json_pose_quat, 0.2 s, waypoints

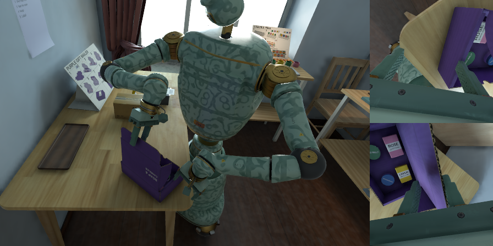R 467 -69 986, 42 0 -91, 91 -3 42, 40. L 400 117 805, -1 -30 -95, -6 -95 30, 93. Base. Camera 842 350 1516, -67 -42 -61, -59 80 11
{"right": {"position": [0.467, -0.069, 0.986], "rotation": [0.152, 0.700, 0.681, 0.154], "gripper": 0.040}, "left": {"position": [0.400, 0.117, 0.805], "rotation": [0.154, 0.988, -0.030, 0.002], "gripper": 0.093}, "base": [0.000, 0.000, 0.000]}

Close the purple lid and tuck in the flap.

{"right": {"position": [0.468, -0.069, 0.985], "rotation": [0.151, 0.700, 0.681, 0.154], "gripper": 0.000}, "left": {"position": [0.399, 0.117, 0.796], "rotation": [0.134, 0.991, -0.029, -0.001]}}
